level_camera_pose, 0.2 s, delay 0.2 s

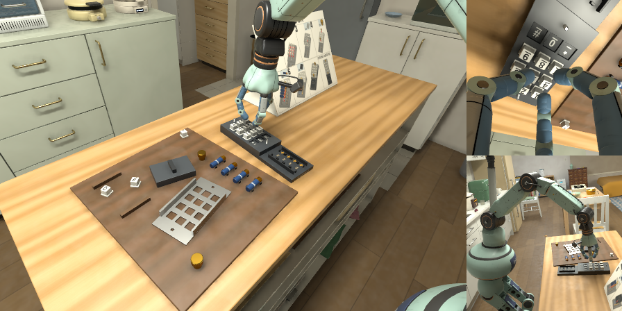R 73 383 643, -9 100 0, -74 -7 -67, 27, tips 0 -21 147, 18 10 147, -19 11 147. Base. Camera 467, 3 63 78, 100 -4 0
R518596411491600500426493433027t500500500i500500500m500500500 B500500500

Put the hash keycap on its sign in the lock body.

R494595394494600500420495440027i501501500m501500500
